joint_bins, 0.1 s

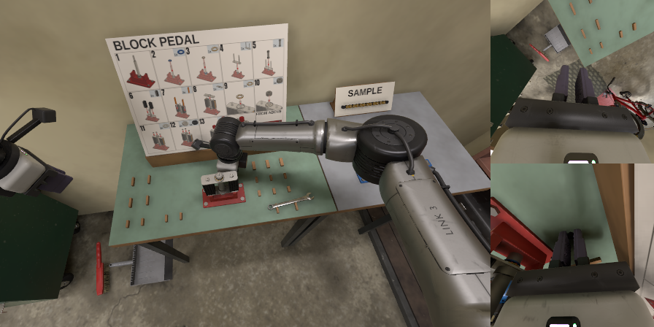R joints 82 14 -102 82 84 -75 -2, 543 -13 12, 0 0 -100, 95 -31 0, 9. L joints 109 69 -105 115 96 -79 5, 470 345 203, 13 -11 -98, -65 -76 0, 15. Torso joints 273. Base. Head -8 60. Camera 226 -10 605, 49 -7 -87, -14 -99 0

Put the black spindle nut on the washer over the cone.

131 129 130 130 130 125 129 19 128 128 128 128 128 128 128 41 128 128 128 128 128 128
